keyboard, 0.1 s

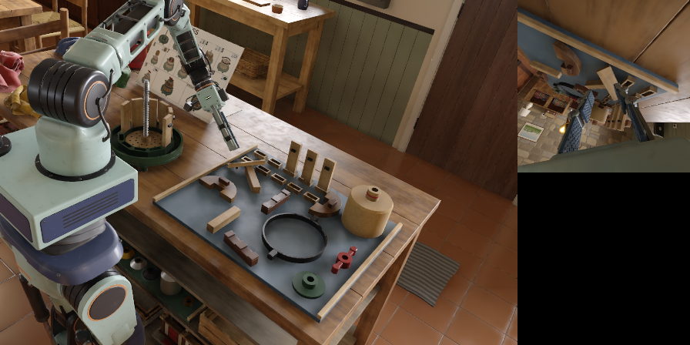R 27 735 1213, 54 69 -49, 16 48 86, 48. Base. Camera 830, 8 56 82, 99 -15 0

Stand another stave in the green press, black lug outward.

> f3 w2 q5 l2
